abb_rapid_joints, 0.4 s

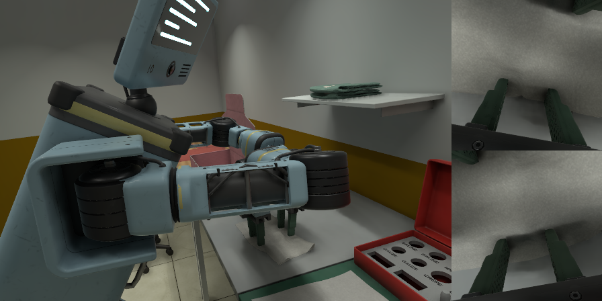R joints 118 11 -103 108 83 -78 94, 394 18 14, 2 1 -100, 7 -100 -1, 42. L joints 118 15 -101 88 93 -79 -102, 494 26 14, -10 -1 -100, -9 100 0, 43. Torso joints 356. Base. Camera 134 -691 466, 25 94 -24, 95 -28 -10
T_ROB_R: MoveAbsJ [118.3,10.7,-102.5,108.1,82.7,-78.0,94.4], vmax, fine, tool0;
T_ROB_R: g_MoveTo 42.3;
T_ROB_L: MoveAbsJ [118.0,14.7,-101.1,87.9,93.3,-79.4,-102.0], vmax, fine, tool0;
T_ROB_L: g_MoveTo 43.5;
Set_torso [355.8];
Set_base [0.0,0.0,0.0];

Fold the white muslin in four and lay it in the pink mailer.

T_ROB_R: MoveAbsJ [118.3,10.9,-102.8,110.2,81.6,-78.1,96.4], vmax, fine, tool0;
T_ROB_L: MoveAbsJ [117.8,14.5,-101.2,87.7,93.2,-79.4,-102.1], vmax, fine, tool0;
T_ROB_L: g_MoveTo 43.6;
Set_base [0.0,-0.1,0.0];
